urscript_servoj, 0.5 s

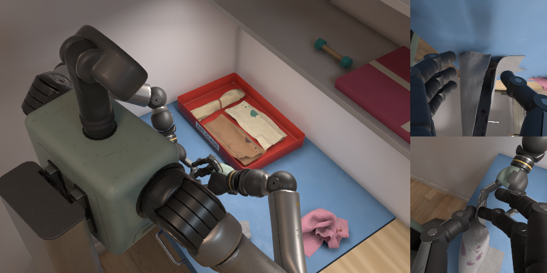R joints 19 39 -34 124 -70 1 120, 336 14 245, -15 85 -50, 96 25 14, 0, tips 0 -11 145, 23 30 147, 0 5 143, -23 30 147. L joints 45 49 -77 94 -58 15 -78, 377 120 72, -27 -66 -70, 93 -38 -1, 59, tips 0 39 145, 23 -38 147, 0 -38 147, -23 -38 147. Torso joints 870. Base. Camera -284 -606 1349, 50 47 -73, 69 -73 1
servoj([0.3232, 0.6860, -0.5981, 2.1569, -1.2174, 0.0154, 2.0977]) # right
rq_move(255) # right
set_thumb([0.000, -0.011, 0.145]) # right
set_index([0.023, 0.030, 0.147]) # right
set_middle([0.000, 0.005, 0.143]) # right
set_ring([-0.023, 0.030, 0.147]) # right
servoj([0.7871, 0.8616, -1.3471, 1.6372, -1.0165, 0.2694, -1.3627]) # left
rq_move(135) # left
set_thumb([0.000, 0.039, 0.145]) # left
set_index([0.023, -0.038, 0.147]) # left
set_middle([0.000, -0.038, 0.147]) # left
set_ring([-0.023, -0.038, 0.147]) # left
set_torso([0.870])
set_base([0.000, 0.000, 0.0000])

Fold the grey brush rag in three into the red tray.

set_thumb([0.000, -0.007, 0.144]) # right
set_middle([0.000, -0.002, 0.139]) # right
set_ring([-0.023, 0.030, 0.148]) # right
servoj([0.8440, 0.6672, -1.4413, 1.4205, -1.0948, 0.3550, -1.5420]) # left
rq_move(134) # left
set_base([0.000, 0.000, 0.0001])
